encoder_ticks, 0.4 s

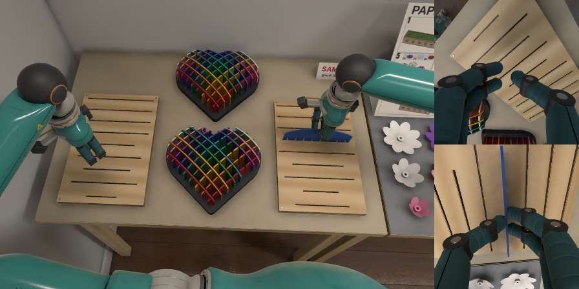R joints 128 49 -85 97 100 -83 70, 519 -42 78, 6 1 -100, 99 9 6, 0, tips 0 -8 145, 12 7 146, -12 7 146. L joints -19 95 67 110 -77 105 72, 358 481 141, 1 0 -100, 64 77 1, 10, tips 0 14 146, 12 -13 146, -12 -13 147. Torso joints 354. Base. Camera 58 170 819, 46 5 -89, 12 -99 1
3504,2611,1077,3150,3191,1103,2839,0,0,-8,145,12,7,146,-12,7,146,1833,3123,2808,3304,1171,3244,2873,10,0,14,146,12,-13,146,-12,-13,147,354,0,0,2048

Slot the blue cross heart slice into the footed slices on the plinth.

3572,2606,1111,3104,3258,1036,2766,0,0,11,134,12,-10,138,-12,-7,139,1833,3124,2805,3304,1171,3242,2872,10,0,14,146,12,-13,146,-12,-12,146,355,0,0,2048
